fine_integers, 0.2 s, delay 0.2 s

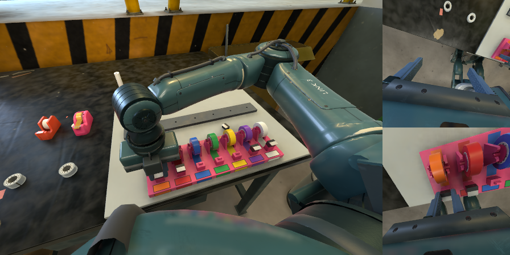R 307 -21 71, 0 0 -100, -9 -100 0, 24. L 289 336 312, 0 0 -100, 0 -100 0, 110. Base. Head -22 45. Camera 105 -30 417, 66 -26 -70, -37 -93 0
30725,-2088,7116,31377,-1371,53,2372,28947,33647,31228,31415,-10,9,11000,0,0,0,-3810,7784

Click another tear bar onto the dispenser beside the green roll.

30763,-2105,7270,31379,-1342,69,3655,28944,33648,31219,31416,-13,18,11000,-10,-10,-1,-3808,7783
